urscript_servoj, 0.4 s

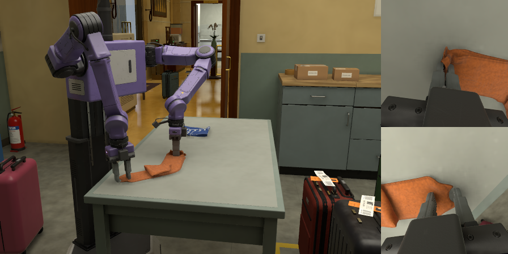R joints 124 11 4 117 -47 -10 66, 401 -245 157, 2 5 -100, -37 -93 -5, 33. L joints 93 27 54 111 -83 -67 139, 386 77 159, 0 0 -100, 56 -83 0, 6. Torso joints 797. Base. Camera 1386 -1075 682, -60 76 -26, 78 62 0
servoj([2.1623, 0.1917, 0.0700, 2.0422, -0.8167, -0.1791, 1.1601]) # right
rq_move(165) # right
servoj([1.6263, 0.4648, 0.9502, 1.9391, -1.4401, -1.1681, 2.4304]) # left
rq_move(238) # left
set_torso([0.797])
set_base([0.000, 0.000, 0.0000])

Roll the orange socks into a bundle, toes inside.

servoj([2.1435, 0.1563, 0.1146, 2.0099, -0.8483, -0.2354, 1.2677]) # right
rq_move(219) # right
servoj([1.6191, 0.4614, 0.9489, 1.9302, -1.4416, -1.1647, 2.4261]) # left
rq_move(234) # left
set_base([0.000, 0.000, 0.0006])
